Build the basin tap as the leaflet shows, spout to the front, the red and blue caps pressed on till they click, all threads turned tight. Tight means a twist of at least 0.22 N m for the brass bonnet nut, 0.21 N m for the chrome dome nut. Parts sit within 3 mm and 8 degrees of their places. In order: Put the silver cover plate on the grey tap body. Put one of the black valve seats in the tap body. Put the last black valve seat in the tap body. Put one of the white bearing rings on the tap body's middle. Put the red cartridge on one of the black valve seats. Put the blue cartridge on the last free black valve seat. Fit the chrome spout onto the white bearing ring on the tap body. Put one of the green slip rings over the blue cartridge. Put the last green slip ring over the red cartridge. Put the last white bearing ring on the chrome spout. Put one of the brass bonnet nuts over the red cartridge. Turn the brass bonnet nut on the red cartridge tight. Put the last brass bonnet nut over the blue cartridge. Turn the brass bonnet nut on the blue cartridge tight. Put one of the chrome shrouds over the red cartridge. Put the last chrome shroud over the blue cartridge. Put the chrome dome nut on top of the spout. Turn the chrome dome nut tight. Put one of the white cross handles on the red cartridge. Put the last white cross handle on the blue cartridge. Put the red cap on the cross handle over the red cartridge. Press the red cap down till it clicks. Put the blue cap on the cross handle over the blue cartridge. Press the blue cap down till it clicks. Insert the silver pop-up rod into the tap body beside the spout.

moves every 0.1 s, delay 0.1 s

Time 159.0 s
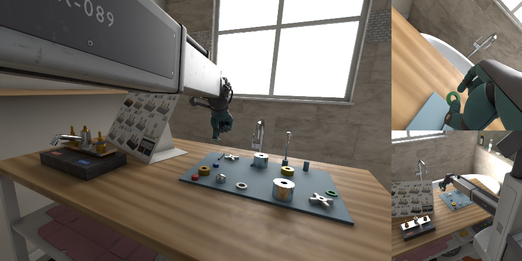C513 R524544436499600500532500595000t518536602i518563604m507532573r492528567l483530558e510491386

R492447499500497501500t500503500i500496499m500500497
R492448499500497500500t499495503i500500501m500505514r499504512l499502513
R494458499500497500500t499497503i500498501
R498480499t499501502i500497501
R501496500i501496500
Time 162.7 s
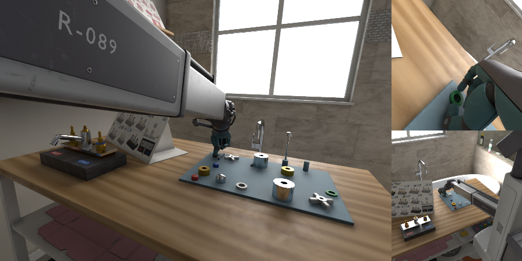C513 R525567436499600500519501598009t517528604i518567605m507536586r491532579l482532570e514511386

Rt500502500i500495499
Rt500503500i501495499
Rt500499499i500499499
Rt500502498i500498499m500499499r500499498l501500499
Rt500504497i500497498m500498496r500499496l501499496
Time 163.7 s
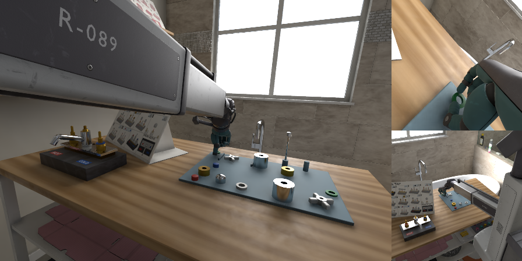C513 R525563436499600500518501598003t518531604i518564605m507533580r491530573l483531563e514508386

R495461499500498500500m500500497r500499496l501500498
R493452499500496500500i501495498m500500497r500499496
R493448499500496500500r500500496
R494448499500496501500t500503498m500500497l500500499
R493449499500496501500t500504498i501494498m500500497r500500496l500500499
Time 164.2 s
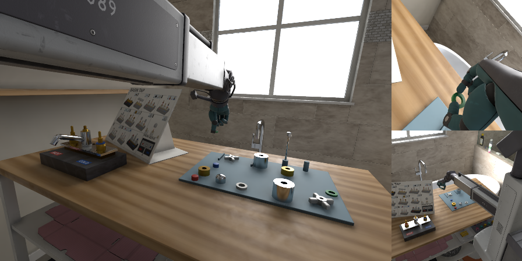C513 R521537436499600500512501599003t518530604i519564605m507533575r492529569l483531560e512486385

R493449499500496500500i501493497m500500496r500500496l501500498
R493448499500496500500t500505497r500500496l501500498
R492448499500496500500t500506497i501492496m500500497r500500496
R487451498500496500500
R479455497499495501500
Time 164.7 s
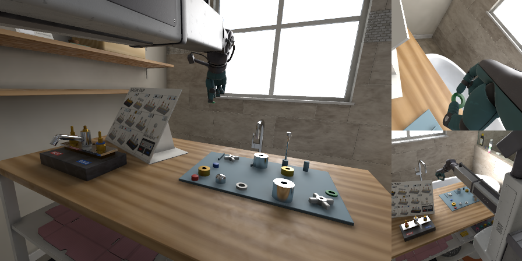C513 R515509436500600500505500600000t518535602i519558602m507533571r492529565l483531557e509462384

R468467495499495501500t500505499i501496499
R458479494500495500500t499497502i499501502m499503516r499502513l499501514
R461489495500496500500t499499502i500499501
R481497497t499501502i500497501
Rt500504501m500502504
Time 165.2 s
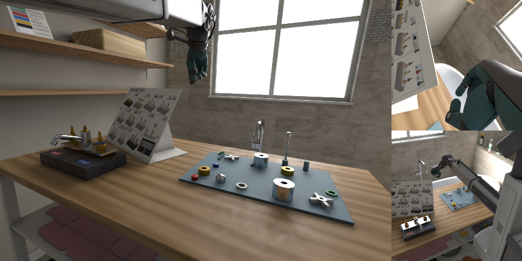C513 R498499434500600499497501600000t517536604i520555603m506535585r491531578l482531570e495453382

Rt500504500i500498500l500501501
R507501500500501499500t500499500i499506501
R524505501501506497500t500495500i499509502
R538513501501510496500t500491501i498511502
R536527501501512496500t500490500i498511501
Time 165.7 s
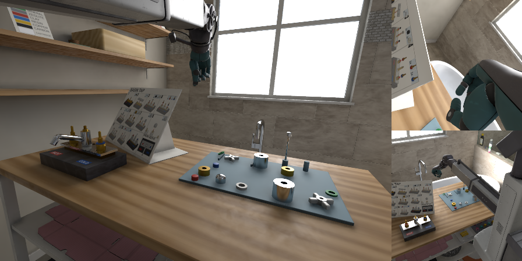C513 R505500434502600500503500600000t517536604i519560604m506537587r491531578l481532570e498454382

R528539501501512495500t499489500i498511500
R523544501500512494500t499492501
R521545501500512495500t500495500
R520545501500511495500i500501500
R519546500500510495500
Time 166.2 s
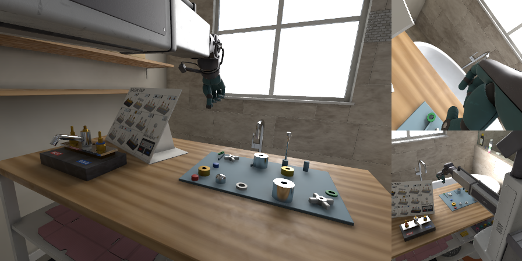C513 R519522434510599498525499597017t517523605i517572605m506537587r491531578l481532570e502471383

R518546501500511494500
R517547501500512494500
R516547501499512495500
R515546501499511495500
R512543501499509496500
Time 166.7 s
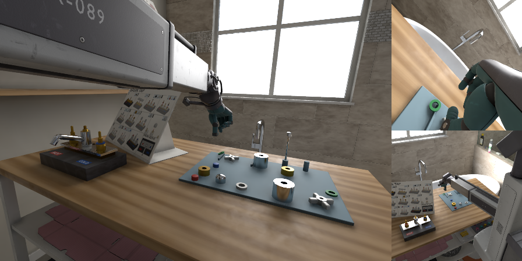C513 R529550434520598493547497588017t517522604i517572605m506537587r491531578l481532570e501498387

R509535500500506497500
R505519500500503498500
hold
hold
R500508499501501500500
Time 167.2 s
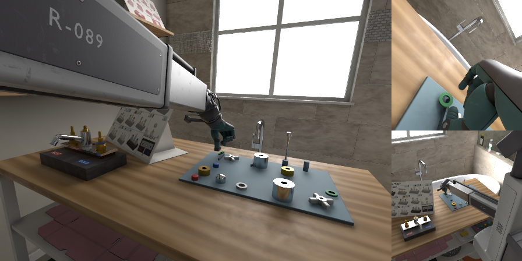C513 R531559434522597492552496586017t517522604i517572605m506537587r491531578l481532570e501506389

R500516500
R501515500501501500500
R501510500
R501506500
R501504500
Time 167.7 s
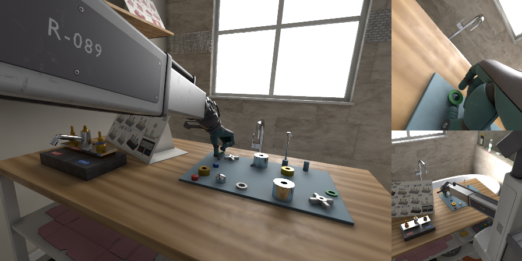C513 R531566434522597492553494585017t517522604i517572605m506537587r491531578l481532570e501512389

R501503499
hold
hold
Rt500502500i500499501
Rt500505500i500496500
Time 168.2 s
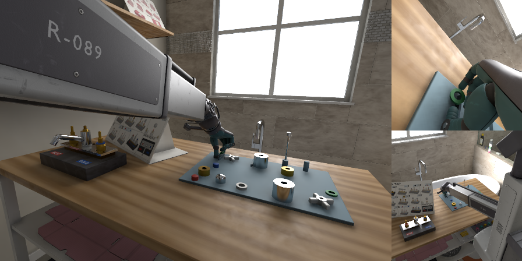C513 R531567434522597493553494585017t517523604i517572605m506537587r491531578l481532570e501513389

Ri500495500
Rt500504500i500495500
Ri501495500
Rt500502500i501495499
Rt500498499i500499499
